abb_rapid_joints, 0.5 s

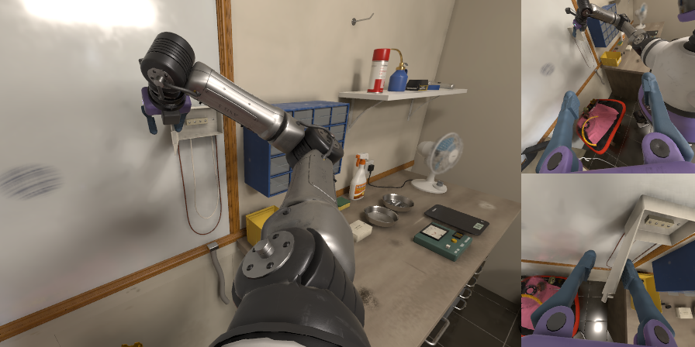R joints 56 99 -19 116 -118 100 59, 377 -612 1287, 49 -62 -61, -78 -62 0, 40. L joints 77 28 -19 109 -56 86 -9, 335 88 1374, -22 -92 -34, -97 23 1, 100. Torso joints 267. Camera 55 -92 1394, 16 -91 -38, -99 -17 0
T_ROB_R: MoveAbsJ [56.3,98.5,-18.8,115.6,-118.5,100.2,58.6], vmax, fine, tool0;
T_ROB_R: g_MoveTo 39.9;
T_ROB_L: MoveAbsJ [76.7,28.2,-19.4,109.1,-56.1,85.7,-8.9], vmax, fine, tool0;
T_ROB_L: g_MoveTo 100.0;
Set_torso [267.4];

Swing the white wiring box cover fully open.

T_ROB_R: MoveAbsJ [48.4,102.8,-3.9,119.5,-111.1,105.7,60.8], vmax, fine, tool0;
T_ROB_R: g_MoveTo 88.7;
T_ROB_L: MoveAbsJ [76.5,28.3,-19.3,109.3,-56.1,85.7,-8.9], vmax, fine, tool0;
Set_torso [268.3];
